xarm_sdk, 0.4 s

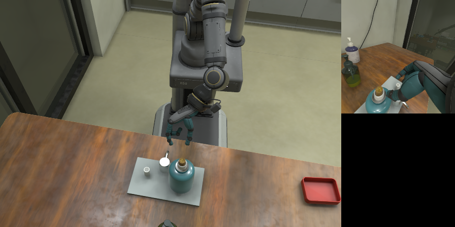R 548 -35 199, 57 6 -82, 11 -99 0, 22, tips 13 15 105, 13 63 105, 5 37 63. Base. Camera 1090 -10 1026, -61 -6 -79, -9 100 0
arm.set_servo_cartesian([548.3, -34.9, 198.9, 179.7, -34.7, 6.2])
arm.set_gripper_position(230)
arm.move_thumb(12.8, 15.5, 104.6)
arm.move_index(12.8, 63.0, 105.2)
arm.move_middle(5.4, 36.8, 62.8)
base.move(0.0, 0.0, 0.0)

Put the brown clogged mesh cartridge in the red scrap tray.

arm.set_servo_cartesian([554.4, -25.6, 199.7, 179.7, -34.8, 6.3])
arm.set_gripper_position(232)
arm.move_thumb(12.8, 14.8, 104.7)
arm.move_index(13.0, 63.5, 105.1)
arm.move_middle(5.4, 37.4, 62.5)
